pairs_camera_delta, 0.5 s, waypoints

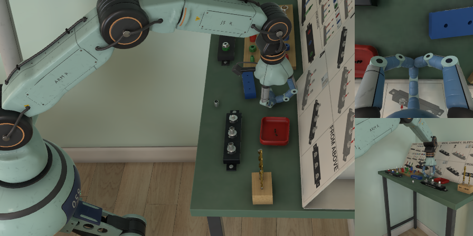R 257 -44 1344, 16 70 70, 59 -64 50, 1, tips 0 -8 133, 8 4 133, -8 4 133. Camera 958, -15 -70 -70

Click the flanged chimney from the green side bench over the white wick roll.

position x=-9 y=-23 z=-26 grip=-1 thumb thumb_x=+0 thumb_y=+6 thumb_z=-4 index index_x=-7 index_y=-3 index_z=-6 middle middle_x=+7 middle_y=-3 middle_z=-6
